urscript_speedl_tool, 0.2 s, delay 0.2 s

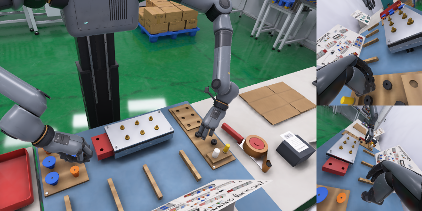R -217 638 406, 0 100 1, 99 -1 12, 39, tips 17 19 123, 26 74 125, 6 75 124, -13 40 67. L 279 744 635, 0 100 -1, 54 0 84, 19, tips 17 -29 123, 25 -64 124, 6 -65 125, -13 -40 61. Base. Camera 821, 6 68 73, 100 -9 0

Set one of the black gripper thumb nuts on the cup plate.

speedl(in_tool([0.000, 0.000, 0.000, 0.00, 0.00, 0.00]), a=5) # right
rq_move(152) # right
set_thumb([0.000, 0.000, 0.000]) # right
set_index([0.000, 0.000, 0.000]) # right
set_middle([0.000, 0.000, 0.000]) # right
set_ring([0.000, 0.000, 0.000]) # right
speedl(in_tool([0.141, -0.088, -0.069, -0.01, 0.01, -0.15]), a=5) # left
rq_move(243) # left
set_thumb([0.005, -0.017, -0.007]) # left
set_index([-0.003, 0.006, -0.001]) # left
set_middle([0.000, 0.005, -0.005]) # left
set_ring([0.000, 0.000, 0.000]) # left
set_base([0.000, 0.000, 0.00])
